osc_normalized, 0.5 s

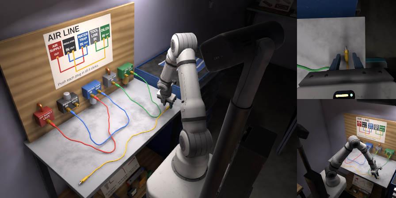R 412 -376 31, 1 -34 -94, -100 -5 0, 38. Base. Camera -149 662 975, 45 -65 -61, -80 -60 5

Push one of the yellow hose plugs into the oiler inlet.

[0.002, -0.005, -0.100, -0.013, -0.001, 0.000, 0.32, 0.000, 0.000, 0.000]
